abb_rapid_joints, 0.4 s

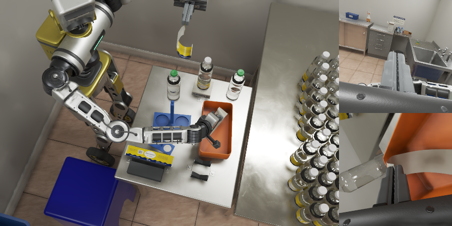R joints 70 15 -69 44 111 -50 -150, 660 -16 104, 32 76 -57, -22 -52 -82, 1. L joints 108 49 -71 93 -27 41 -39, 455 52 564, 18 -98 0, -98 -18 1, 1. Torso joints 485. Base. Camera 684 -637 1393, -16 39 -90, 92 38 0
T_ROB_R: MoveAbsJ [70.3,15.1,-68.8,43.6,111.2,-49.7,-150.1], vmax, fine, tool0;
T_ROB_R: g_MoveTo 1.0;
T_ROB_L: MoveAbsJ [107.8,48.6,-71.0,92.9,-27.2,41.4,-38.7], vmax, fine, tool0;
T_ROB_L: g_MoveTo 0.9;
Set_torso [485.1];
Set_base [0.0,0.0,0.0];

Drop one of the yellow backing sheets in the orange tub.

T_ROB_R: MoveAbsJ [70.1,14.0,-68.4,42.7,111.4,-50.7,-151.5], vmax, fine, tool0;
T_ROB_R: g_MoveTo 36.0;
T_ROB_L: MoveAbsJ [107.9,48.6,-71.0,93.0,-27.2,41.4,-38.6], vmax, fine, tool0;
T_ROB_L: g_MoveTo 0.0;
